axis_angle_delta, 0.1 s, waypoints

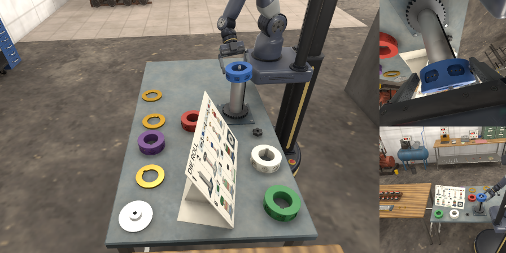R 264 211 240, -15 70 -69, -99 -11 10, 108. Base. Camera 495 1277 815, 0 -76 -65, -100 3 -4

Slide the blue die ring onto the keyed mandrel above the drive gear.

position: -0.1 0.6 0.0; rotation: 0.78 0.24 0.58 0.7; gripper: 9.9
base: 0.0 0.0 0.0
